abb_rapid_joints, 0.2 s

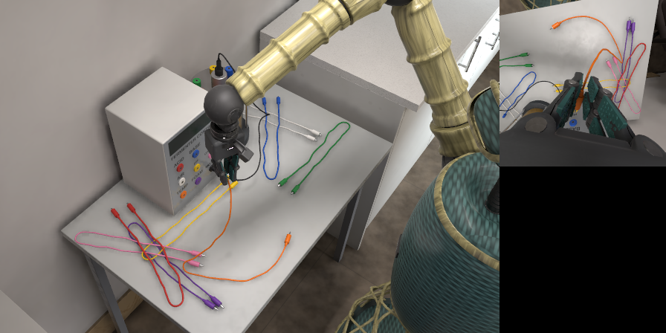R joints 147 15 47 102 -37 -67 98, 659 22 268, 1 -1 -100, 69 72 -1, 12. Torso joints 458. Base. Camera 357 805 1283, 19 -62 -76, -95 -31 2
MoveAbsJ [146.9,14.6,46.5,102.3,-36.7,-67.4,97.5], vmax, fine, tool0;
g_MoveTo 12.1;
Set_torso [458.5];
Set_base [0.0,0.0,0.0];

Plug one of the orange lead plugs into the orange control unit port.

MoveAbsJ [143.4,13.7,44.9,105.2,-41.2,-61.1,91.9], vmax, fine, tool0;
g_MoveTo 0.0;
